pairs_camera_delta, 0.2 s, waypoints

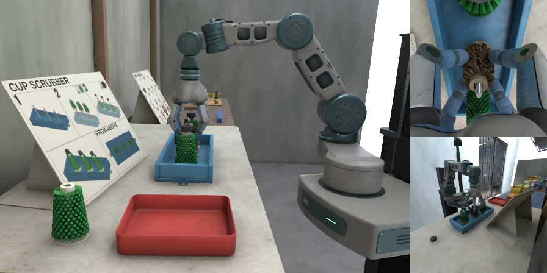R -49 -11 1064, -3 97 23, 69 18 -70, 50, tips 0 -34 157, 34 0 157, 0 35 157, -35 0 157. Base. Camera 329, 2 -97 -23

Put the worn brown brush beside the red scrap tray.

grip=-17 thumb thumb_x=+0 thumb_y=+8 thumb_z=-3 index index_x=-13 index_y=+0 index_z=-5 middle middle_x=+0 middle_y=-14 middle_z=-5 ring ring_x=+14 ring_y=+0 ring_z=-5 | base forward=+0 left=+0 turn_left=+0.0
